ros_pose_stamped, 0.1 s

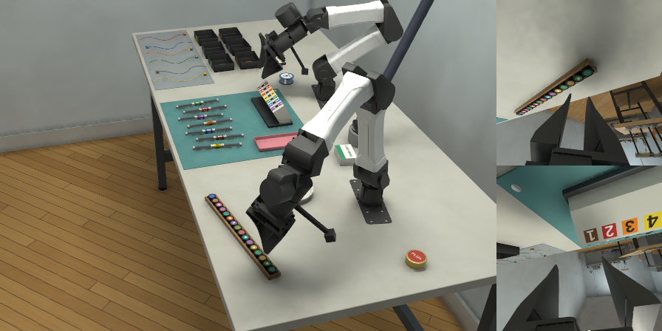R 285 -303 106, 81 3 -59, -4 100 -1, 75. L 366 540 67, 49 -9 -87, 46 87 17, 28. Camera 530 1583 1011, -9 -82 -56, -100 10 1
right_pose: {position: {x: 0.2855, y: -0.3030, z: 0.1063}, orientation: {x: -0.022, y: 0.892, z: 0.003, w: 0.451}}
right_gripper: {position: 0.0750}
left_pose: {position: {x: 0.3661, y: 0.5397, z: 0.0671}, orientation: {x: 0.253, y: 0.933, z: 0.019, w: 0.257}}
left_gripper: {position: 0.0278}

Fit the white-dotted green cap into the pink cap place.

right_pose: {position: {x: 0.2855, y: -0.3028, z: 0.1063}, orientation: {x: -0.023, y: 0.892, z: 0.004, w: 0.451}}
left_pose: {position: {x: 0.3521, y: 0.5298, z: 0.1038}, orientation: {x: 0.255, y: 0.922, z: 0.055, w: 0.285}}
